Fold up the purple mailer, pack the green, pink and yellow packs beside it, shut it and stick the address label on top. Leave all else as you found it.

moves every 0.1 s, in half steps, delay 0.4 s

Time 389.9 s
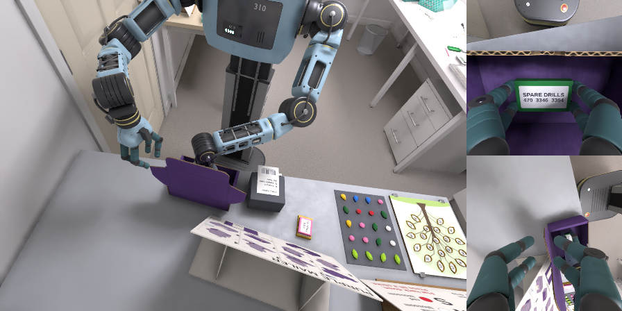C554 R451648347515598491551500586028t519478631i519522631m481522631r481478631e424609425 L492697354500600500597500474079t518547631i519451632m481451631r481547631e561627383

Lt500496500i500506500m500506500r500494500
Lt500501500i500499500m500499500r500501500
Lt500503500i500497500m500497500r500503500
Lt500505500i500496500m500496500r500505500
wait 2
L501498503m500498500
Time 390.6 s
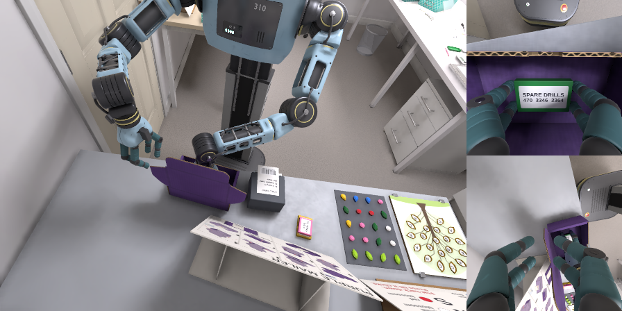C554 R451648347515598491551500586028t519478631i519522631m481522631r481478631e424609425 L492697354500600500597500474082t518548631i519450631m481450631r481548631e562627383

L501496503
L503480503
L504456501t500501500i500501500m500501500
L508424501i500501500m500501500r500501500e520480477
L515402500t500495500i500504500m500504500r500496500e526474472
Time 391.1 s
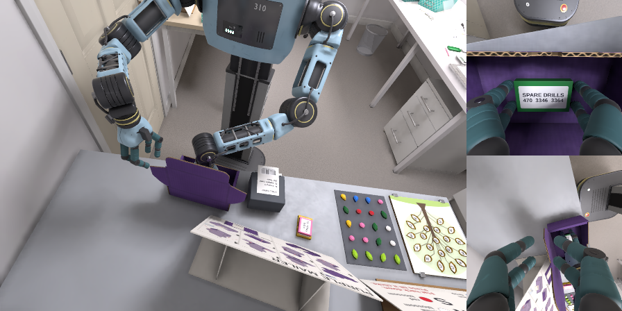C554 R451648347515598491551500586028t519478631i519522631m481522631r481478631e424609425 L492697354500600500597500474089t518552631i519447631m481447631r481552631e562627383

L535402496t500488500i500511500m500511500r500489500e543474472
L559418492i500511500m500511500
R503500503 L587442484t500495500i500510500m500510500r500491500
L610462478t500497500i500504500m500504500r500496500
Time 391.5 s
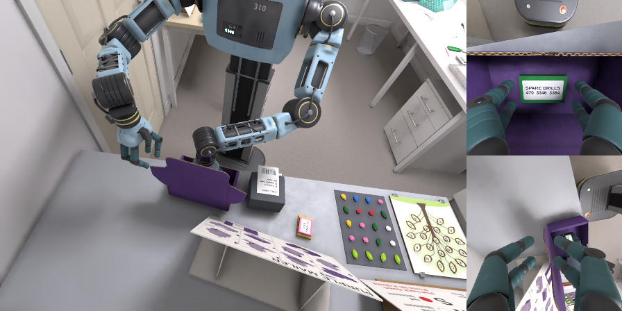C554 R451648347515598491551500586028t519478631i519522631m481522631r481478631e424609425 L493688354500600499597500474090t518553631i519447631m481447631r481553631e564626382

L624476474t500498500
L630482474t500493500i500507500m500507500r500493500
L630486474t500498500i500503500m500503500r500497500
L629488472t500501500i500501500m500501500r500500499
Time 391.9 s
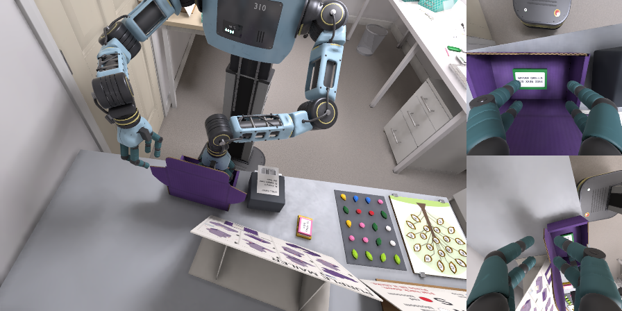C554 R451648347515598491551500586028t519478631i519522631m481522631r481478631e424609425 L503675352500600499597500474068t518542631i519458631m481457631r481542631e574623377

L625490464i500498500r500502500
L621492455
L618494445r500501500
L616494440
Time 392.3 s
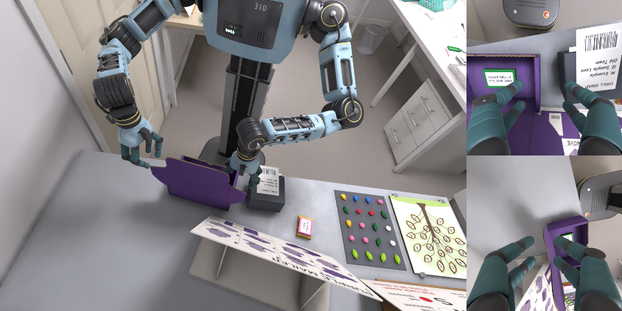C554 R451648347515598491551500586028t519478631i519522631m481522631r481478631e424609425 L525672347500600499597500474060t518538631i519462631m481461631r481538631e593621378

L614494438
L614494438500498500500
L614500440
L609508442
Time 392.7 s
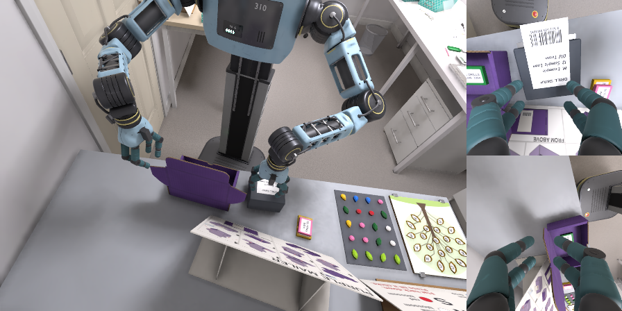C554 R451648347515598491551500586028t519478631i519522631m481522631r481478631e424609425 L545671339500600500597500474064t518541631i519460631m481460631r481540631e608617381

L597524447
L584538455
L565542466
L547538477
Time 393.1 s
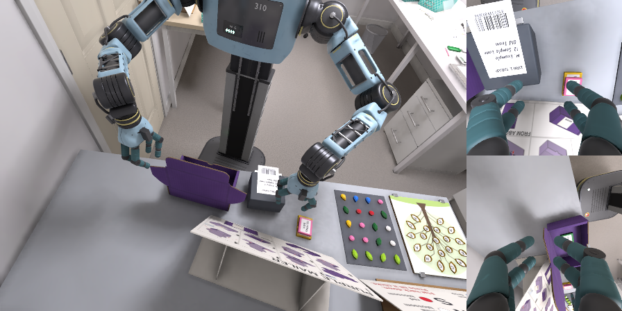C554 R451648347515598491551500586028t519478631i519522631m481522631r481478631e424609425 L565671328499600500597501475064t518541631i519460631m481460631r481541631e617611384

L527526488
hold
hold
hold
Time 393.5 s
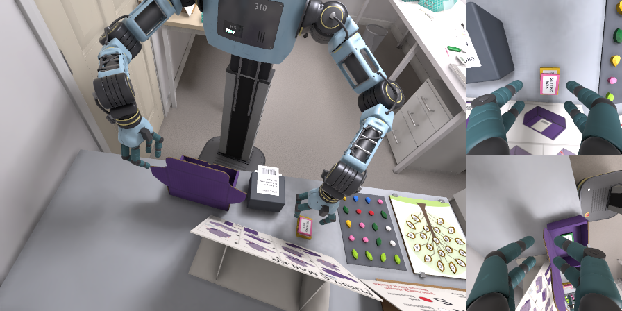C554 R452648347515598491551500586028t519478631i519522631m481522631r481478631e424609425 L579677320499600501597501475064t518541631i519460631m481460631r481541631e619610385

hold
hold
hold
L497498503
L495496503
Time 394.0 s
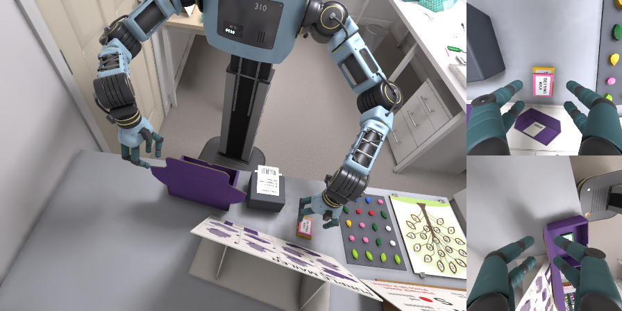C554 R452648347515598491551500586028t519478631i519522631m481522631r481478631e424609425 L581680319500600500597500475064t518541631i519460631m481460631r481541631e619611385

hold
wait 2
L498520499
L497544495
L498564493
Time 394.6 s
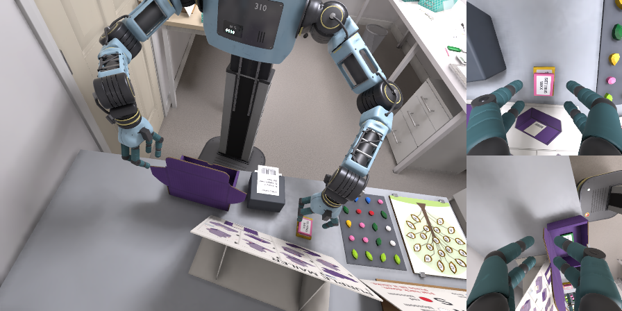C554 R452648347515598491551500586028t519478631i519522631m481522631r481478631e424609425 L581679319500600500597500475064t518541631i519460631m481460631r481541631e619611385

L498570493
L499564497
L499554502498502499500
L499540502
L501528504
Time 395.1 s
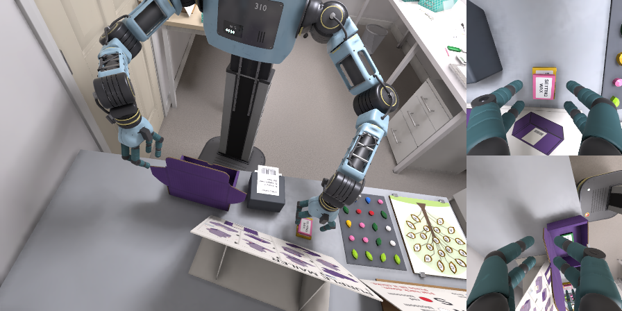C554 R452648347515598491551500586028t519478631i519522631m481522631r481478631e424609425 L581686318500600500597500475064t518541631i519460631m481460631r481541631e616614384

L499514504
hold
hold
Lt500494500i500505500m500505500r500494500
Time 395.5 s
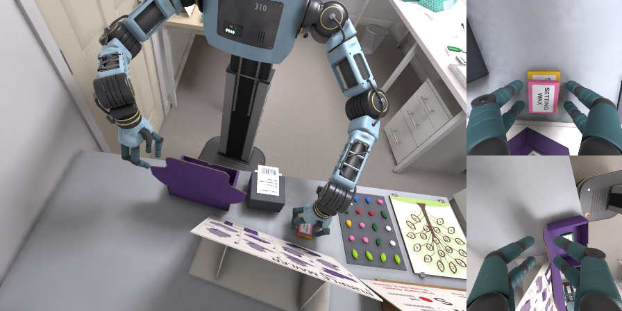C554 R452648347515598491551500586028t519478631i519522631m481522631r481478631e424609425 L581696318500600500597500474064t518541631i519460631m481460631r481541631e612617384

Lt500488500i500511500m500512500r500488500
hold
Lt500488500i500512500m500512500r500488500
Lt500497499i500504499m500504499r500496499
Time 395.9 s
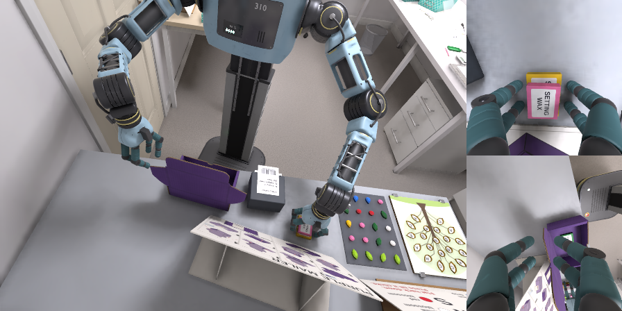C554 R451648347515598491551500586028t519478631i519522631m481522631r481478631e424609425 L581697318500600500597500474064t518541631i519460631m481460631r481541631e611618384

Lt500494499i500511498m500511498r500490498
Lt500489497i500519495m500519495r500483495
Lt500487497i500522495m500521495r500480495
Li500520495r500481495
Li500520495
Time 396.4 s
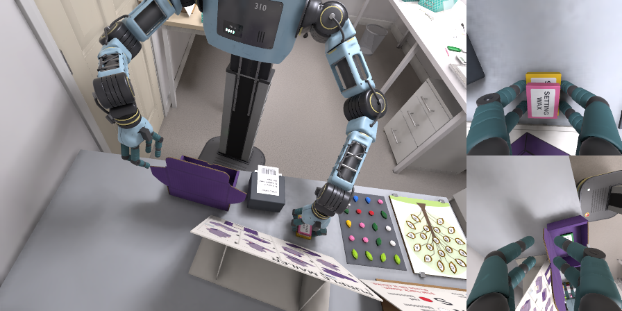C554 R451648347515598491551500586028t519478631i519522631m481522631r481478631e424609425 L580697318500600500597500474046t518530631i519467631m481468631r481531631e611618384

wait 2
L501482503
L499458502
L492426504
L484404510e527464496
L470396522
L455398530
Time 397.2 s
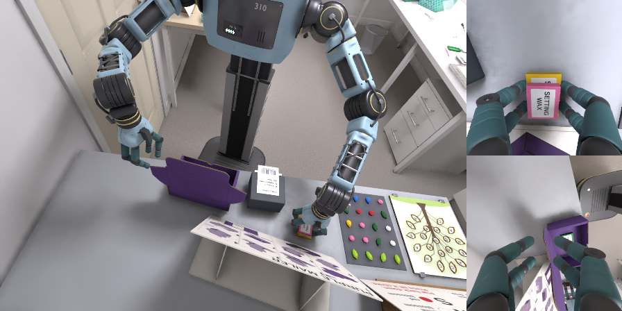C554 R451648347515598491551500586028t519478631i519522631m481522631r481478631e424609425 L581696318500600500597500474044t518529631i519469631m481469631r481530631e612618384

L439416541
L427434546
L413460554
L405480560
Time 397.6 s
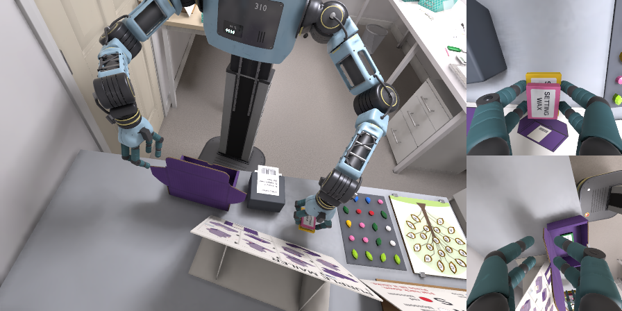C554 R452648347515598491551500586028t519478631i519522631m481522631r481478631e424609425 L577681319500600499597500474044t518529631i519469631m481469631r481530631e617613384

L400494565
L397500566
L397502566
L398502564
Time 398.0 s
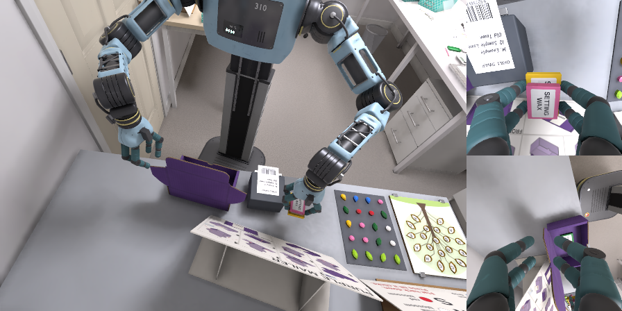C554 R452648347515598491551500586028t519478631i519522631m481522631r481478631e424609425 L565671327500600499597500474044t518529631i519469631m481469631r481530631e618611384

L397502560
L393504554
L389504545
L385506537
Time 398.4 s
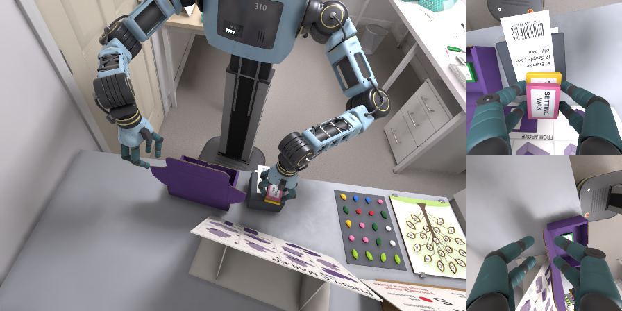C554 R451648347515598491551500586028t519478631i519522631m481522631r481478631e424609425 L547671338500600500597500474044t518529631i519469631m481469631r481530631e611615382

L385506531
L384506528500500500500
L385506526
L385508526
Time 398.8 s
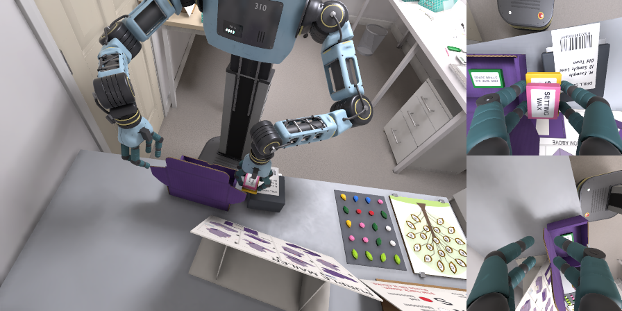C554 R451648347515598491551500586028t519478631i519522631m481522631r481478631e424609425 L529672346500600500597500474044t518529631i519469631m481469631r481530631e600620379

L396520524
L412536520
L439562514
L463582509
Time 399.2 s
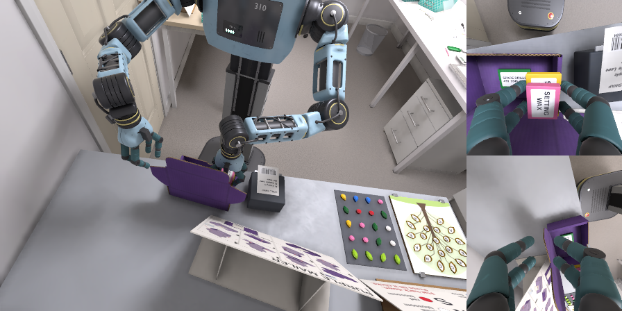C554 R451648347515598491551500586028t519478631i519522631m481522631r481478631e424609425 L509674351501600500597499474044t518529631i519469631m481469631r481530631e582623377

L486584504
L496570501
L502550501
L502530501
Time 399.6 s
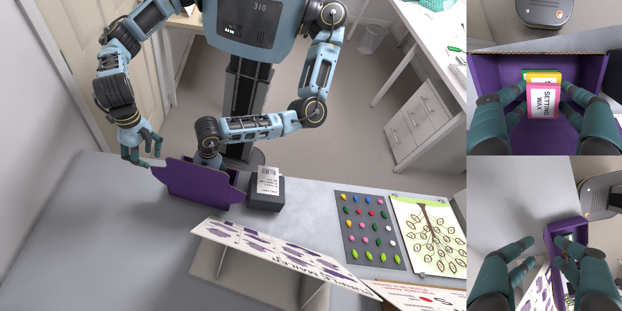C554 R451648347515598491551500586028t519478631i519522631m481522631r481478631e424609425 L494681354501600501597499474044t518529631i519469631m481469631r481530631e567623379

L504514501
L504506501
hold
hold
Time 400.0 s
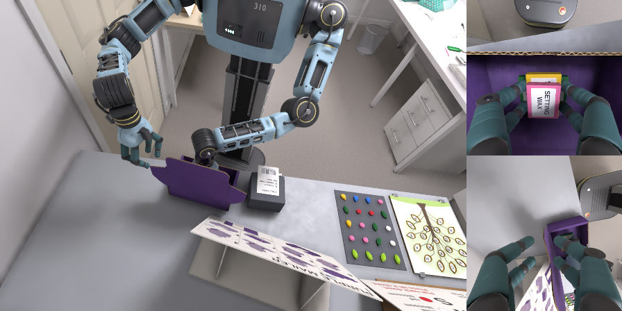C554 R451648347515598491551500586028t519478631i519522631m481522631r481478631e424609425 L492693354501600500597499474044t518529631i519469631m481469631r481530631e563626382

Lt500491498i500515497m500515497r500486497
Lt500497499i500505499m500505499r500495499
Lt500501500i500499500m500499500r500501500
Lt500503500i500497500m500497500r500503500
Lt500505500i500495500m500495500r500505500
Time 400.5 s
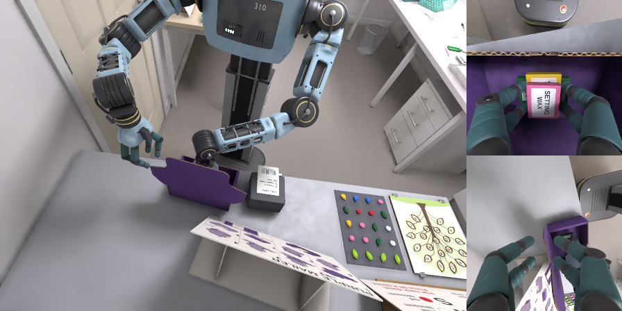C554 R451648347515598491551500586028t519478631i519522631m481522631r481478631e424609425 L493694354500600500597500474045t518529631i519469631m481469631r481530631e563627383

Lt500506500i500494500m500494500r500505500
Li500494500m500494500
Lt500502500i500495500m500494500r500502500
L501494503
L501460503e507486485
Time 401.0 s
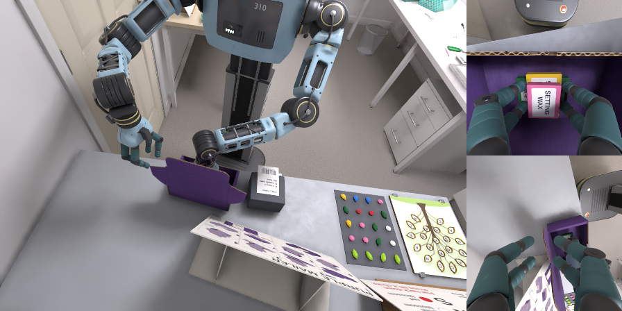C554 R451648347515598491551500586028t519478631i519522631m481522631r481478631e424609425 L493694354500600500597500474052t518534631i519466631m481467631r481534631e563627383

L506420502500502500500t500494500i500505500m500505500r500494500
L529394501500516500500t500488500i500512500m500512500r500488500
L554388501500530500500t500488500i500512500r500488500
L573392496500542500500t500489500i500512500m500512500r500489500
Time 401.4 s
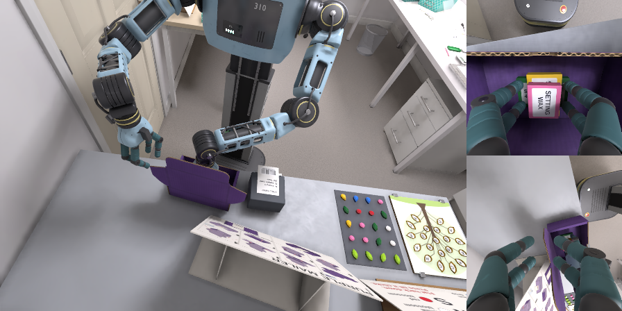C554 R451648347515598491551500586028t519478631i519522631m481522631r481478631e424609425 L493693354500600500597500474060t518537631i519461631m481461631r481536631e563627383

L576402491500546500500t500495500i500510500m500506500r500495500
L573418481500548500500t500497500i500505500m500505500r500496500
L567434475499548502500i500505500m500505500
L562446469497550503500t500497499i500504499m500505499r500495499
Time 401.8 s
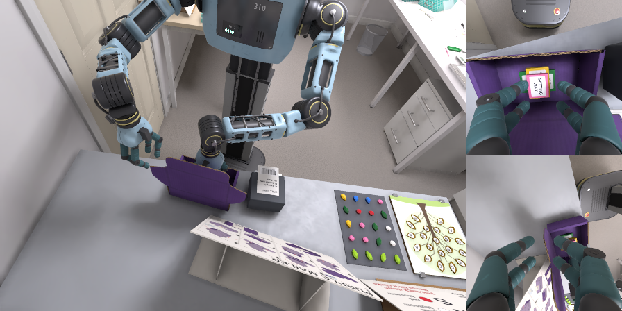C554 R451648347515598491551500586028t519478631i519522631m481522631r481478631e424609425 L498676354500600499593500464039t518526631i519470631m481471631r481527631e570623378

L559452466497550503500t500499500i500502500m500503500r500499500
L557456466497548503500t500497500i500505499m500505499r500495499
L557458466496548505500t500501500i500499500m500499500r500501500
L555456465496548505500t500501501i500499501m500499501
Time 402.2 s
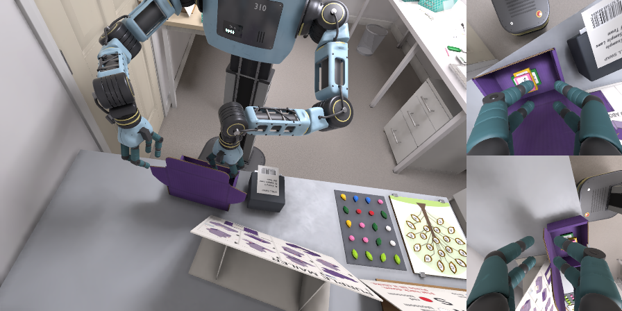C554 R451648347515598491551500586028t519478631i519522631m481522631r481478631e424609425 L510663350498600498580501440028t518522631i519477631m481477631r481522631e582618374

L555458465496548505500i500498501r500502501
L547462465496546505500
L537468462496546507500
L522478459496548507500
